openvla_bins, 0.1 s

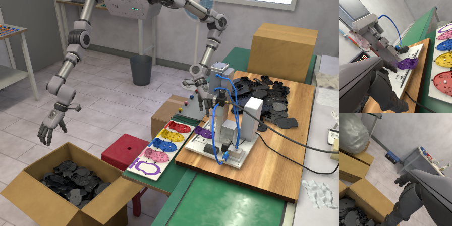R -555 117 1500, -11 81 57, -52 45 -73, 96, tips 15 -12 123, 26 105 124, 5 106 125, -16 106 122, -40 102 103. L 190 -8 1620, 11 93 34, -34 -29 90, 54, tips 15 -1 124, 25 -97 126, 5 -43 74, -11 -40 66, -27 -38 60. Base. Camera 963, 2 -84 -53

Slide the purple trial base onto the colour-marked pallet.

128 128 128 128 128 128 255 128 128 128 128 128 128 128 128 128 128 128 128 128 128 128 124 131 121 131 141 129 106 128 125 128 128 131 128 128 128 128 128 128 128 128 128 128 128 128 128
